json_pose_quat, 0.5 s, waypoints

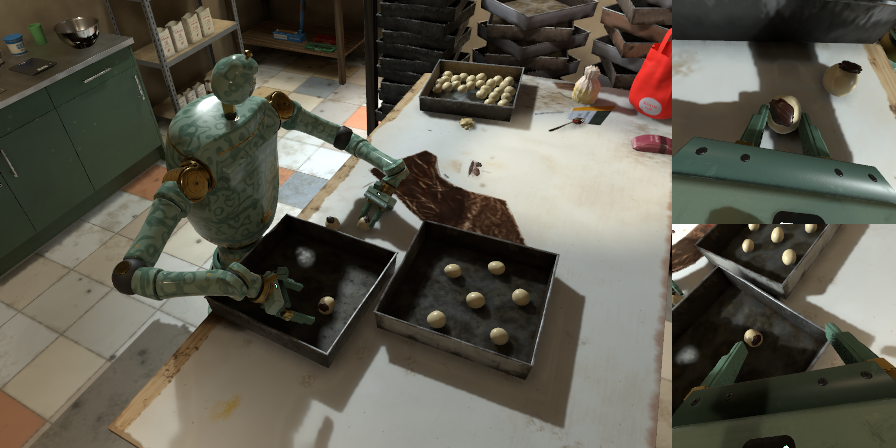R 529 -354 191, 51 51 -69, 71 -71 0, 110. L 460 188 26, -27 -66 -70, -93 38 1, 42. Base. Camera 1061 -1047 1211, -39 65 -66, 89 46 -6
{"right": {"position": [0.529, -0.354, 0.191], "rotation": [0.151, -0.850, -0.351, -0.364], "gripper": 0.110}, "left": {"position": [0.460, 0.188, 0.026], "rotation": [0.323, 0.517, -0.764, 0.213], "gripper": 0.042}, "base": [0.000, 0.000, 0.000]}

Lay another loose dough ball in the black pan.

{"left": {"position": [0.461, 0.188, 0.073], "rotation": [0.321, 0.517, -0.764, 0.213], "gripper": 0.041}}
